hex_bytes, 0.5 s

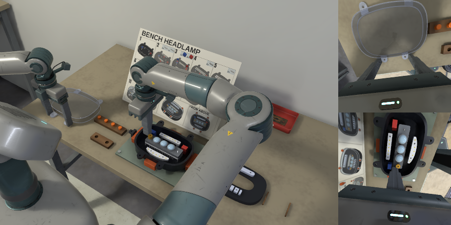R -62 780 705, -1 100 0, -53 -1 -85, 0. L -409 826 814, 1 100 0, 84 -1 -54, 98. Camera 840, 1 70 72, 100 -2 0

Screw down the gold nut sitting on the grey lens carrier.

8019837FB800800802FF880D811800800800802510
